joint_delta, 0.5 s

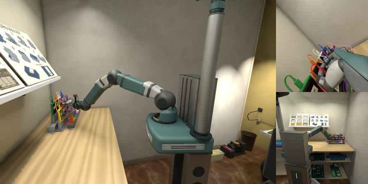R joints 29 66 70 -43 88, 800 -379 182, 99 13 -8, 13 -99 -1, 0, tips 17 36 107, 18 58 109, 6 44 65. Torso joints 650. Base. Camera 251 696 501, -6 -98 -20, -100 6 3

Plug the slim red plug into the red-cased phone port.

R500506495498500499t501505499i501496498m500500500 B500500500
